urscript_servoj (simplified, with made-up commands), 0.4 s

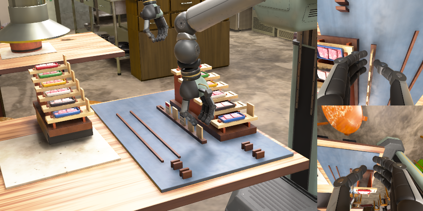R joints 129 71 -128 107 -81 25 -70, 450 -388 232, -6 25 -97, -97 -23 0, 15, tips 0 -17 145, 23 15 146, 0 15 146, -23 15 147. L joints 99 26 -124 79 -68 21 -37, 566 214 86, -16 0 -99, 99 0 -16, 15, tips 0 17 146, 23 -16 147, 0 -15 147, -23 -16 147. Torso joints 692. Base. Camera 1160 1335 616, -35 -87 -35, -92 39 -5
right: servoj([2.2529, 1.2391, -2.2331, 1.8600, -1.4056, 0.4401, -1.2138])
right: rq_move(225)
right: set_thumb([0.000, -0.017, 0.145])
right: set_index([0.023, 0.015, 0.146])
right: set_middle([0.000, 0.015, 0.146])
right: set_ring([-0.023, 0.015, 0.147])
left: servoj([1.7346, 0.4478, -2.1605, 1.3777, -1.1822, 0.3623, -0.6497])
left: rq_move(226)
left: set_thumb([0.000, 0.017, 0.146])
left: set_index([0.023, -0.016, 0.147])
left: set_middle([0.000, -0.015, 0.147])
left: set_ring([-0.023, -0.016, 0.147])
set_torso([0.692])
set_base([0.000, 0.000, 0.0000])

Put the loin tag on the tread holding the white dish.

right: rq_move(224)
right: set_middle([0.000, 0.016, 0.146])
left: servoj([1.6896, 0.4338, -2.1679, 1.3491, -1.1527, 0.3365, -0.6520])
left: rq_move(225)
left: set_thumb([0.000, 0.017, 0.145])
left: set_middle([0.000, -0.016, 0.147])
set_base([0.000, 0.000, 0.0003])
